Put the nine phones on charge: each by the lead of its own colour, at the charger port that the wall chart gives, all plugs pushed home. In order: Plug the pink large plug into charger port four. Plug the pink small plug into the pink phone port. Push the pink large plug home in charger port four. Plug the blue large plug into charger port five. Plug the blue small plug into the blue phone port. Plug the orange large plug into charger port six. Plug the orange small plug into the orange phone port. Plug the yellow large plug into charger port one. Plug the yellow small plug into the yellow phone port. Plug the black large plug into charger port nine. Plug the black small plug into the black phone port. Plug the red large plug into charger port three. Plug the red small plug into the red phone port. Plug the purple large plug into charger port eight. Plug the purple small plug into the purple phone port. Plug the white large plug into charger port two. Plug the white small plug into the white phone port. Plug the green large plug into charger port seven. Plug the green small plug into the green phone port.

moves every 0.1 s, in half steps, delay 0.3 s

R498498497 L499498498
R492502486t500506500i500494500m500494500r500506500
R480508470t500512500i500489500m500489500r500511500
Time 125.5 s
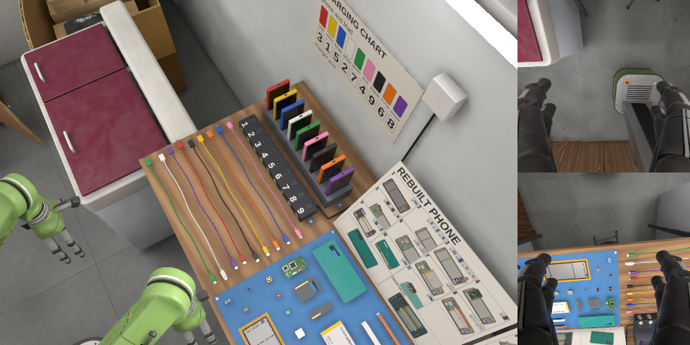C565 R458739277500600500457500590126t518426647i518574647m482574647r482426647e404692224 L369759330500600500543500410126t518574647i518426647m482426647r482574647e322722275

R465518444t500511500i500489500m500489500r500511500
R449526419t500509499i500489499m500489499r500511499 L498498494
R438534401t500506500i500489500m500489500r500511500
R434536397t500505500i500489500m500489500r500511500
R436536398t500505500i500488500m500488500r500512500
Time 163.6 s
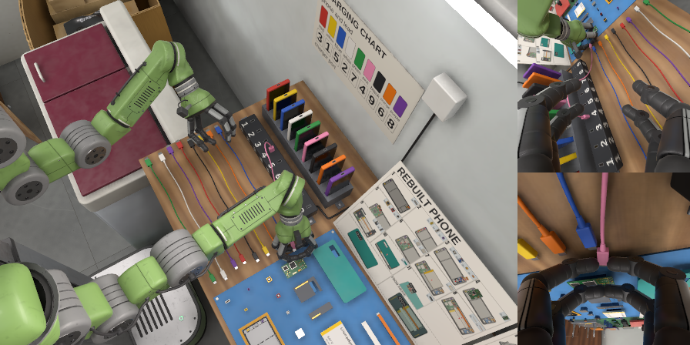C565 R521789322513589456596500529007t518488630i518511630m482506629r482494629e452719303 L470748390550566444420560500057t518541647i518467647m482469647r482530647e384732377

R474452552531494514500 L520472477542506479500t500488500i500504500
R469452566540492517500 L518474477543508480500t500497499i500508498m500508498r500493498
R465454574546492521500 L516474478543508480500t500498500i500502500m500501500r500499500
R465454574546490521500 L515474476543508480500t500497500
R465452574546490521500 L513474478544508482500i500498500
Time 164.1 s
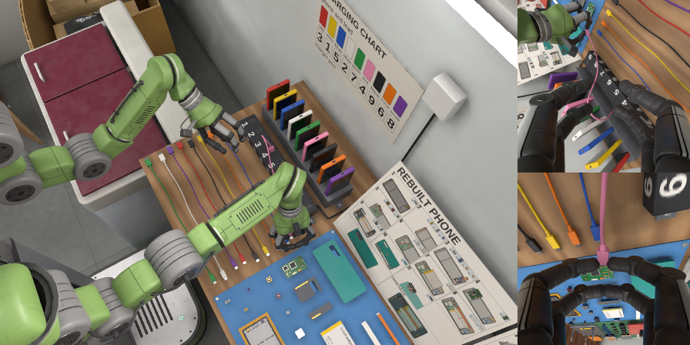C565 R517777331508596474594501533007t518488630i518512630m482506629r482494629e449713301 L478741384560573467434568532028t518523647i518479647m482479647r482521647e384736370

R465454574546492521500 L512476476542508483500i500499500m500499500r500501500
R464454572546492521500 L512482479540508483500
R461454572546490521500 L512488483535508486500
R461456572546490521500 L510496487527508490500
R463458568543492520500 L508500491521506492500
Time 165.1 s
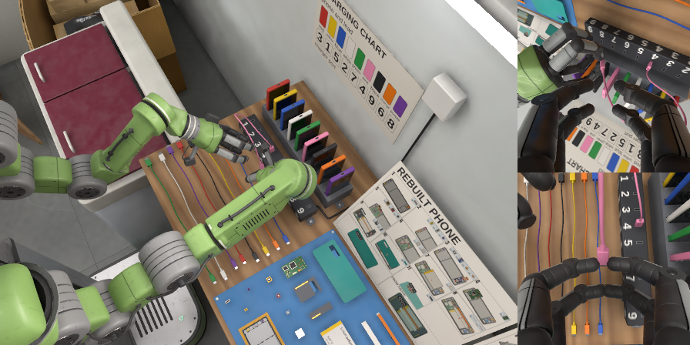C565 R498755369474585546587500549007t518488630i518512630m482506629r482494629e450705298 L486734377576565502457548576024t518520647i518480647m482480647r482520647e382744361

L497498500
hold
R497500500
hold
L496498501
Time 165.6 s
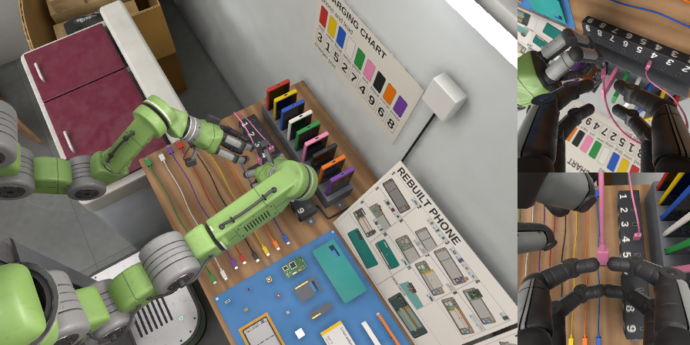C565 R498754371472583549587500549007t518488630i518512630m482506629r482494629e450705298 L486735377576565502457548576024t518520647i518480647m482480647r482520647e381744361

hold
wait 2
L510508497503502498500
L522518496505504496500
L529524498505504496500
L532524499
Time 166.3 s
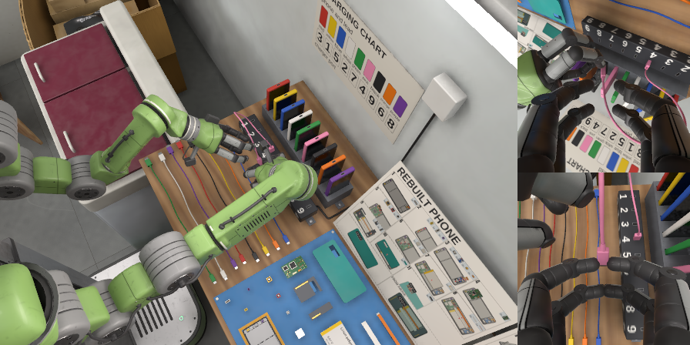C565 R497754371472583549587500549007t518488630i518512630m482506629r482494629e450706298 L486736378576565502457548577024t518520647i518480647m482480647r482520647e381744361

L529524498502502499500
L522520499
L514512499
L510508500
L504504499
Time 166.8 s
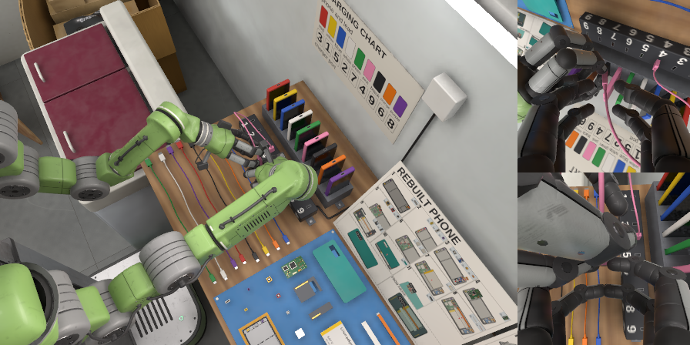C565 R498754371472583549587500549007t518488630i518512630m482506629r482494629e450706298 L494742377577564502460546579024t518520647i518480647m482480647r482520647e384746361

hold
hold
hold
Lt500495500i500505500m500505500r500495500
hold
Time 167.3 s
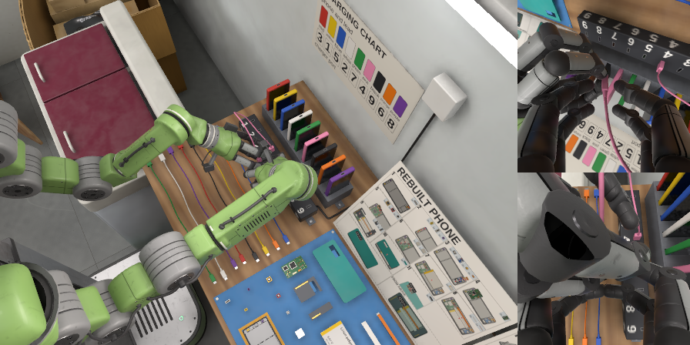C565 R498754371472583549587500549007t518488630i518512630m482506629r482494629e450706298 L496743377577563502460546579024t518520647i518480647m482480647r482520647e385746361

Lt500494500i500505500m500505500r500495500
Lt500495500i500505500m500505500r500495500
Lt500495500i500505500m500505500r500495500
Lt500495500i500505500m500505500r500495500
Lt500499500i500506500m500506500r500495500
Li500506500m500506500r500495500
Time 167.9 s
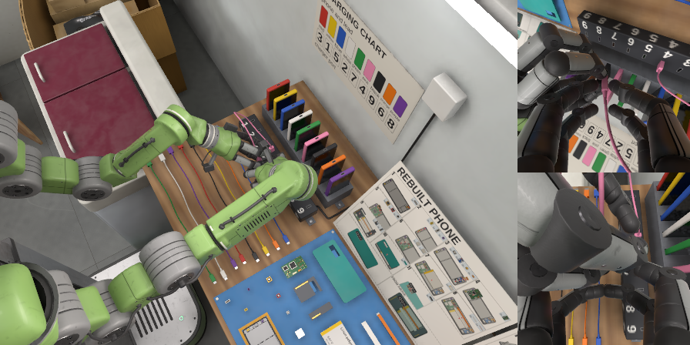C565 R498754371472583549587500549007t518488630i518512630m482506629r482494629e450706298 L496743378577563502460546579009t518512647i518487647m482487647r482513647e385746361

Li500501500m500506500r500495500
Lt500493497i500509496m500508497r500493497
Lt500480490i500525486m500523486r500477487
Lt500470482i500539473m500536473r500464473
Lt500468480i500542468m500539469r500461469
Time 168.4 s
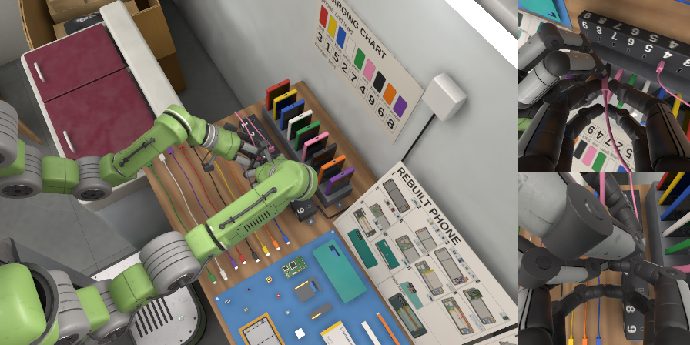C565 R498754371472583549587500549007t518488630i518512630m482506629r482494629e450706298 L496743377577563502460546579005t518511647i518490647m482494647r482507647e385746361

L499498498i500542468
Lt500470481r500462471
hold
hold
hold
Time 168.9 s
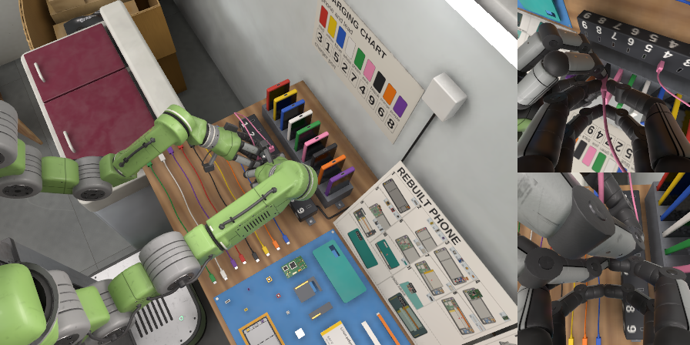C565 R498754371472583549587500549007t518488630i518511630m482506629r482494629e450706298 L496743377577563502460546579001t518509646i518491646m482496645r482505645e385746361

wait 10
Rt500503499i500495498m500496498r500504498
Rt500501500i500499500m500499500r500501500
Rt500499500i500501500m500501500r500499500
Rt500498500i500502500m500502500r500498500
Rt500497499i500502499m500502499r500498499
Rt500497500i500503500m500503500r500497500
Rt500492500i500508500m500511500r500489500
Rt500495501i500506501m500511501r500489501
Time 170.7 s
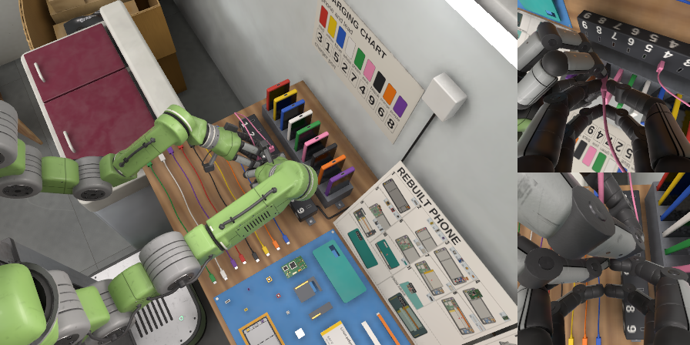C565 R498754371472583549587500549012t518486630i518514630m482508630r482492630e450706298 L496743377577563502460546579001t518508646i518491646m482496645r482505645e385746361

hold
hold
hold
Rr500499500
hold
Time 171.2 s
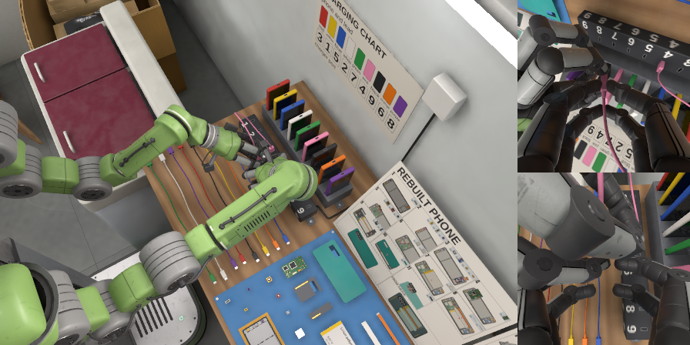C565 R498754371472583549587500549024t518480631i518520631m482519630r482481630e450706298 L496743377577563502460546579001t518508646i518491646m482496645r482505645e385746361

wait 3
R498496494
R502494486
R508490474e506508491 Le503498500
R512484463e508510487
R517484460503502500500e510514483 L507496502504500502500e503498500
R519484463507504502500e511516482 L523494508512498506500e535488503
R521492474514508505500e510526480 L551490514521498512500e530490503
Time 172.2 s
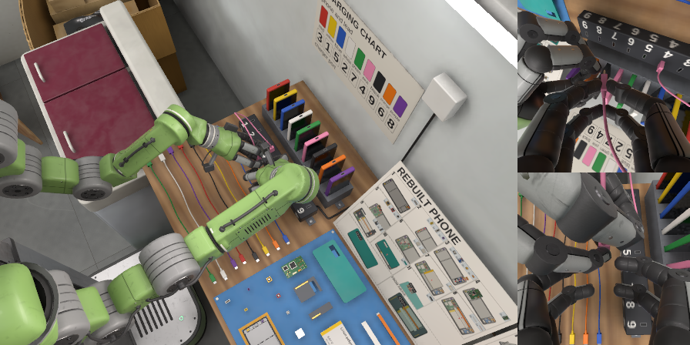C565 R499752366472583549587500549024t518480631i518520631m482519630r482480630e450707295 L496743377577563502460546579001t518508646i518491646m482496645r482505645e385746361

R522500489523512508500 L578484524532496519500
R522504499530516510500 L593478527538496524500
R524506502534520512500 L597478529539496525500
R524508505534520512500 L590482530536496521500
R522506506534520509500 L577484529525498514500
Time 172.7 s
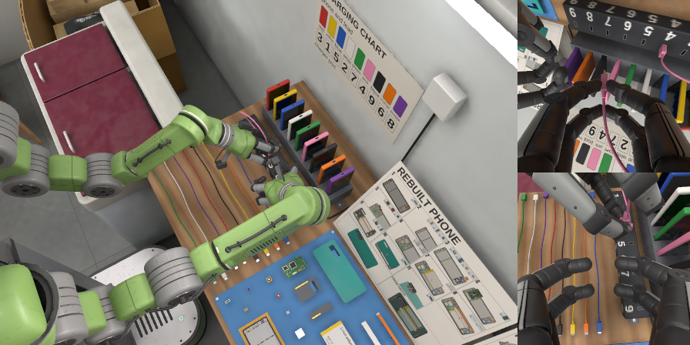C565 R505750361473574562591497542024t518480631i518520631m482519630r482480630e452713289 L509741382570570515455527585001t518508646i518491646m482496645r482505645e403736362

R518506507534520509500 L563492530515498506500
R518506507536520511500 L555496533
R519506508534518509500 L545500529502500499500
R519508508532518509500 L531500521
R516506508526516508500 L518504514
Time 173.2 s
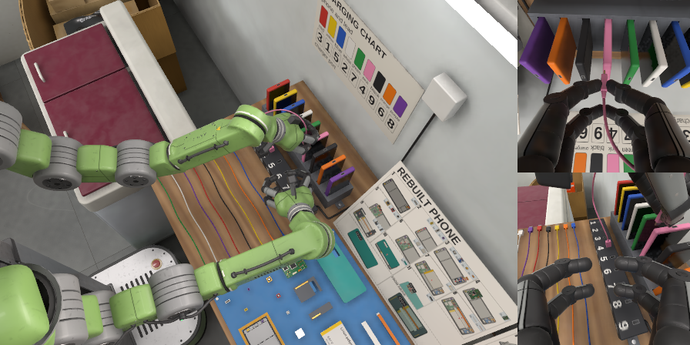C565 R512751363480548585597497524024t518480631i518520631m482519630r482480630e450722284 L531739391559574533451500587001t518508646i518491646m482496645r482505645e423720362

R509504506520512507500 L505506506
R504500502514508505500 L498506501
hold
hold
L496498501
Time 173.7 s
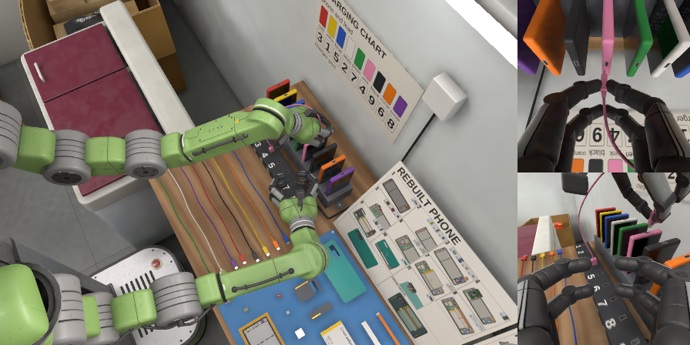C565 R517753365489525596599500511024t518480631i518520631m482519630r482480630e449727282 L538740395559573533451500587001t518508646i518491646m482496645r482505645e427717364

hold
hold
hold
R495498504 L497498502
hold
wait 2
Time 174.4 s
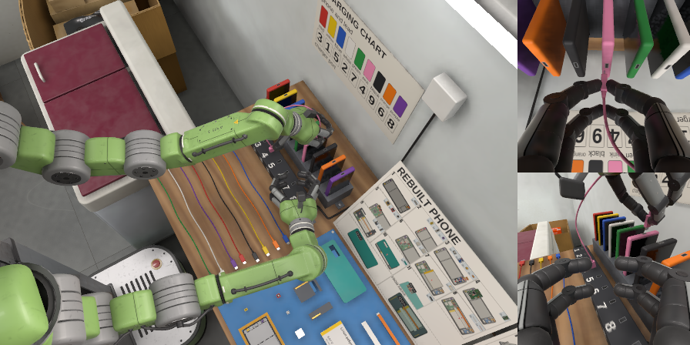C565 R517753365490524597600501510024t518480631i518520631m482519630r482480630e449727282 L537740395559573533451500587001t518508646i518491646m482496645r482505645e427717364

L493502500501502494500
L491506502503504490500
R496498501 L491506502
L494502502502502496500
L496506501
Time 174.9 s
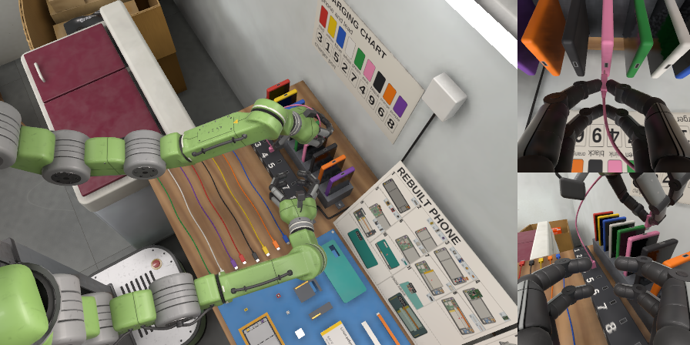C565 R517753366490524597600501510024t518480631i518520631m482519630r482480630e449727282 L537741395562571533452501588001t518508646i518491646m482496645r482505645e425720364

L497510500
L498510501
L497514500
L496518501
L497524502500500500500
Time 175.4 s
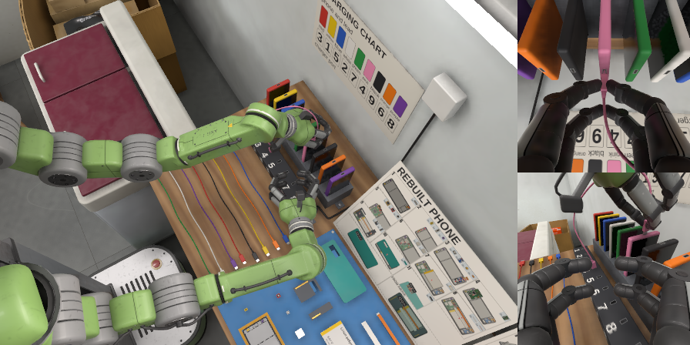C565 R517753366490524597600501510024t518480631i518520631m482519630r482480630e449727282 L537743395564569533453501588001t518508646i518491646m482496645r482505645e423722364

L497528502
L497530502
L497530502
hold
L497524502
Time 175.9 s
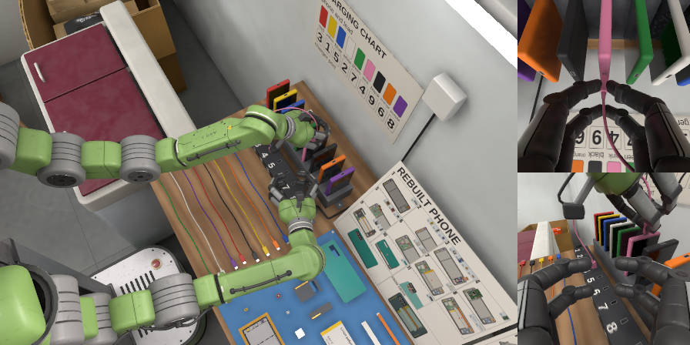C565 R516752366490524597600500510024t518480631i518520631m482519630r482480630e449727282 L536744395565568533453502588001t518508646i518491646m482496645r482505645e423723364

hold
L497522502i500542469m500537470r500463471
R499498496502500499500 L498514501t501479487i500532479m500528480r500472481
R499498488 L497506500t501495496i500511494m500506495r500493495
R496498485503500500500 L499502498t501507501i500494500m500490501r500509501
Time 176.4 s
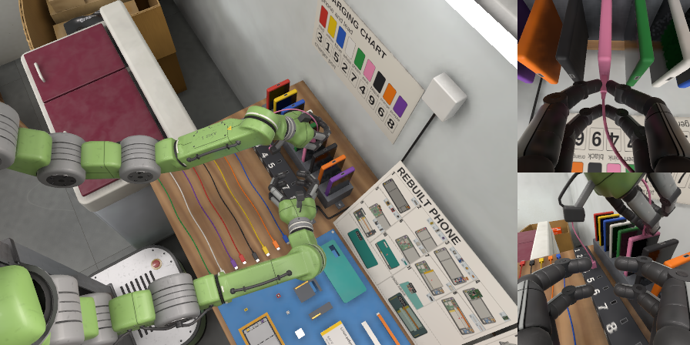C565 R516752366490524597600500510024t518480631i518520631m482519630r482480630e449727283 L537745395565569533453502588001t518508646i518491646m482496645r482505645e423723364

R495496486503500500500 L498500497501498502500t500508501i500491501m500488502r500511502
R494494485503500500500 L492500496500498503500t500508501i500491501m500490502
R494494482504500499500 L488496494500498503500t500504501
R492494476506500501500 L480496490498498507500t500501500i500498500
R493494470506500501500 L473500488494498509500t500499500i500501500r500501500
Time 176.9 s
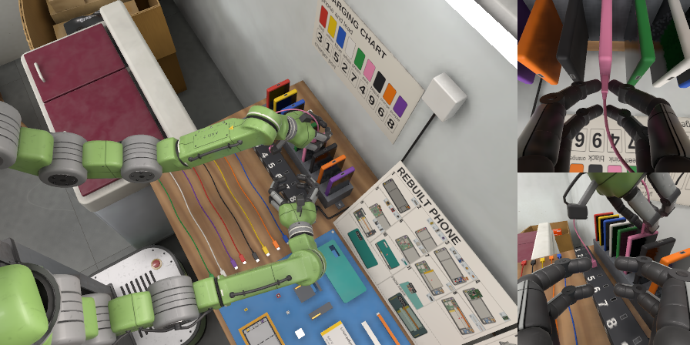C565 R516752363491522597600500510024t518480631i518520631m482519630r482480630e448728281 L537745395563570534452501588013t518515646i518486646m482487646r482513646e423723364

R493492468507498500500 L469500486494500509500i500501500
R493494468507498500500 L467500483496500511500
R493492468506500501500 L458494477496500508500
R493494468506500501500 L448490471495498506500
R492494476506498501500 L435480467496500505500
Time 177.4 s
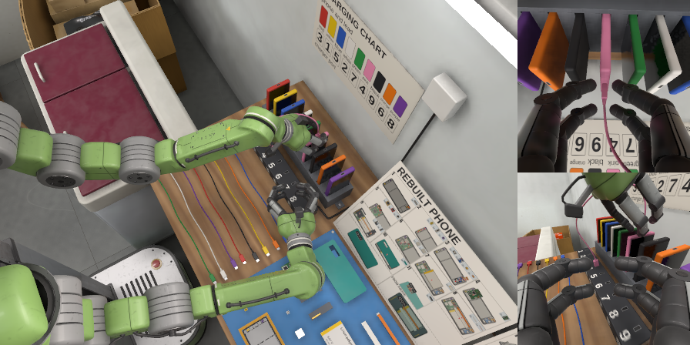C565 R515751355490517598600500510024t518480631i518520631m482519630r482480630e446729277 L531745391558575532451500587018t518517647i518483647m482484647r482516647e421723363

R494494482 L425468461498500504500
R495496486503500500500 L419462456
R495496486503500500500 L418458454
R495498486503500500500 L431464465
R496496485503500500500 L452476476
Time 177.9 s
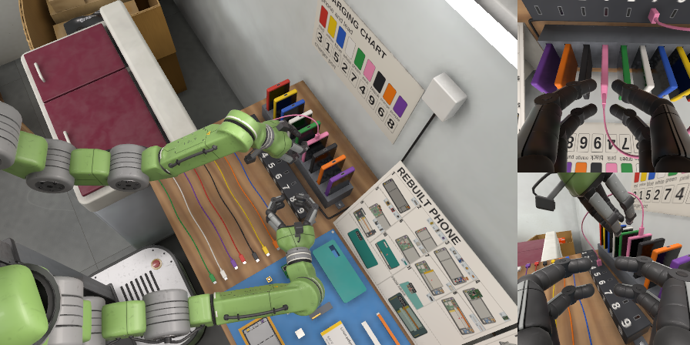C565 R514749348490513599599500510024t518480631i518520631m482519630r482480630e445730275 L515740382555578530451501587018t518517647i518483647m482484647r482516647e411728358

L476488488
hold
hold
hold
Lm500499500
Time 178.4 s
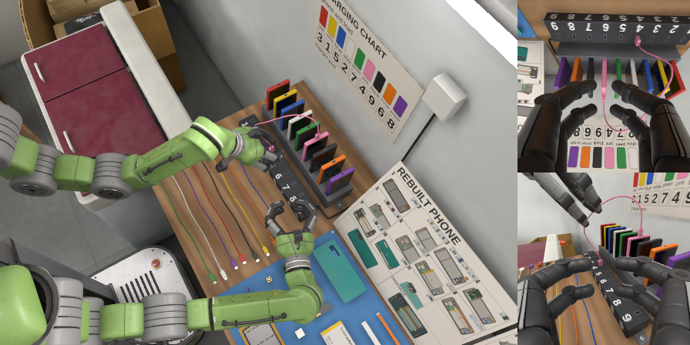C565 R514749345490510599599500510024t518480631i518520631m482519630r482480630e444730274 L502734375554578530451500587018t518517647i518483647m482484647r482516647e405729356

Lt500508503i500492503m500491503r500508503
Lt500526505i500474505m500473505r500527505
Lt500541504i500455503m500455503r500546503
Lt500545498i500452497m500452497r500548497
Li500465495m500466495r500534495
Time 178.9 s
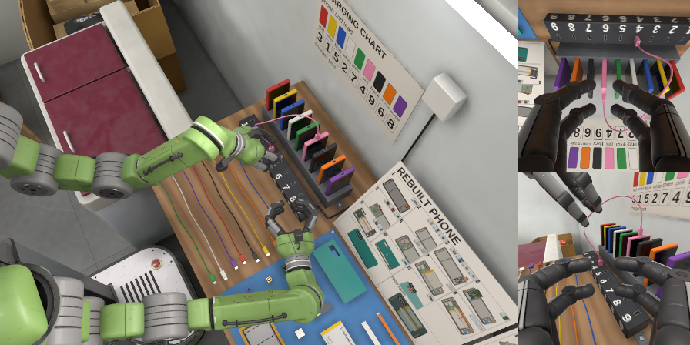C565 R514749345490511599599500510024t518480631i518520631m482519630r482480630e444730274 L502734375554579530451500587035t518526650i518475650m482475650r482525650e406729356

Lt500519495
Lt500509497r500507498
Lm500498499
Lt500501499r500501499
R494498499 L494500502500498500500t500493500i500503499m500502499r500498499
